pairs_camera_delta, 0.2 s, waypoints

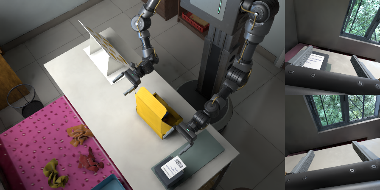R -136 -46 1637, -78 61 -16, -60 -65 47, 109. L 158 258 1415, -76 63 -18, -63 -62 46, 109. Base. Camera 1522, -7 -54 -84

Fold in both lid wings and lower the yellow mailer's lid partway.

R: position x=+28 y=+6 z=-7 rotation rx=-1.1 ry=-2.6 rz=-4.3 grip=+1 | L: position x=-2 y=-25 z=+17 rotation rx=+1.1 ry=+2.6 rz=+4.5 grip=+1 | base forward=+0 left=+0 turn_left=+0.0
